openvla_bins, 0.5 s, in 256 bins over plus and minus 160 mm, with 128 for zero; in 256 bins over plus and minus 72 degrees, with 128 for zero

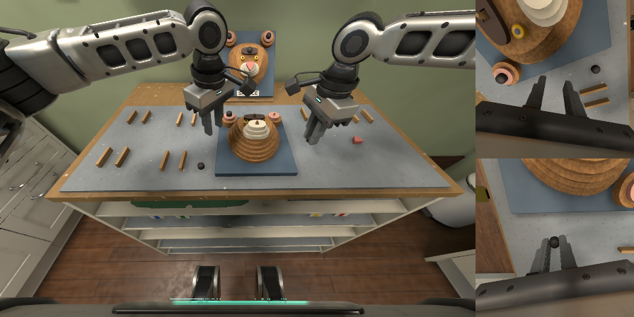R 192 -56 413, 0 65 76, -21 -74 64, 16. L -64 -86 424, -6 60 80, -58 63 -51, 31. Base. Head 0 50. Camera 351, 0 -64 -77

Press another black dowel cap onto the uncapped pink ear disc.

77 57 168 128 154 158 0 103 183 104 125 110 98 71 128 128 128 128 128
